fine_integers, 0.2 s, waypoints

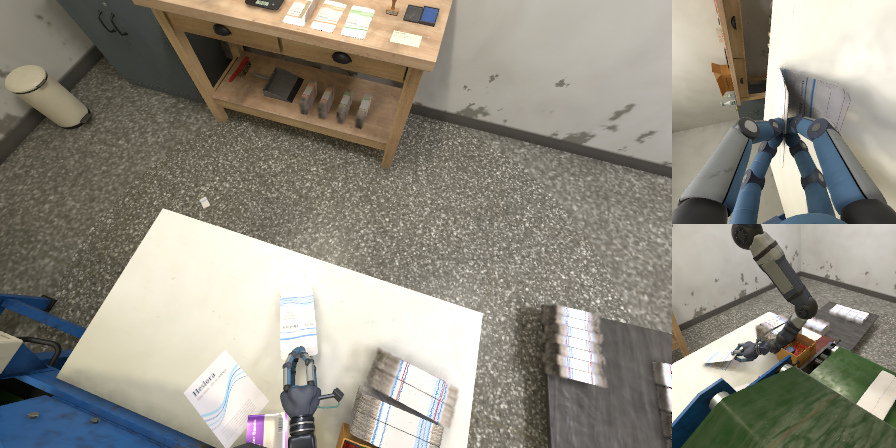R 143 87 827, 78 48 -41, -61 45 -65, 0, tips 0 -8 146, 8 0 146, 0 7 146, -8 -1 145. Base. Camera 252 22 1636, 33 14 -93, 39 -92 0
14319,8704,82739,-12322,15661,-1538,0,0,-769,14607,777,46,14579,-7,745,14616,-792,-145,14454,0,0,0

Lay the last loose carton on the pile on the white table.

14087,8601,81432,-12887,16438,-1392,0,0,-869,14607,876,46,14579,-107,745,14617,-892,-145,14454,-1,-6,0
